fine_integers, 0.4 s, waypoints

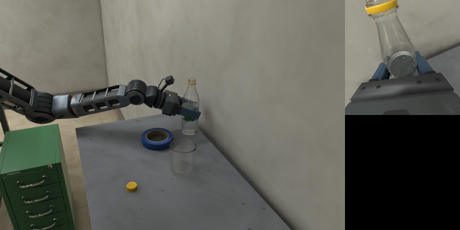R 809 -536 94, 45 -83 -33, -88 -47 -1, 63. Camera -74 -826 560, 81 35 -47, 40 -92 1
80886,-53643,9354,18569,-11277,13260,6338

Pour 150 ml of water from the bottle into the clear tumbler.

80465,-53618,11529,18575,-11280,13270,5900
